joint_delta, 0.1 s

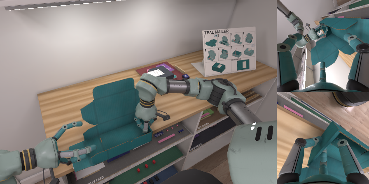R joints 82 30 -80 99 -137 119 117, 505 -131 31, 1 0 -100, -1 100 0, 1, tips 0 -10 143, 5 6 142, -6 6 142. L joints 32 28 -2 104 -111 108 102, 478 137 129, 8 -96 -26, -5 25 -97, 122, tips 0 69 147, 60 -34 146, -59 -34 146. Torso joints 255. Base. Camera 67 169 650, 68 -40 -62, -49 -87 3

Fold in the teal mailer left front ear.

R492500497496497495499516t500520487i477483480m522484480 L423541520601455487573501t500500500i500500500m499500501 B500500500
